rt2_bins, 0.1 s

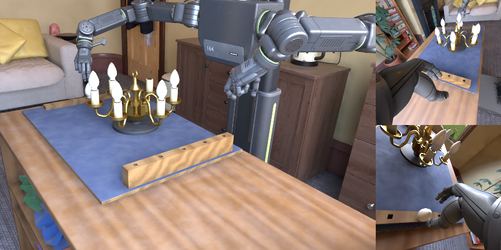R 438 -464 121, 0 1 -100, 60 80 1, 48, tips 13 9 104, 20 70 105, 5 70 105, -9 34 55, -18 33 50. L 396 312 249, -40 -17 -90, -65 74 14, 37, tips 12 -14 105, 20 -64 106, 5 -64 106, -9 -34 55, -18 -33 50. Base. Camera 1094 820 521, -64 -65 -40, -73 69 4

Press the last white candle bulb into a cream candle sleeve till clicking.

0 128 128 128 128 128 128 101 128 128 128 128 128 128 128 128 128 128 128 128 128 128 128 128 128 128 128 128 128 138 128 128 128 128 128 128 128 128 128 128 128 128 128 128 128 128 128 128
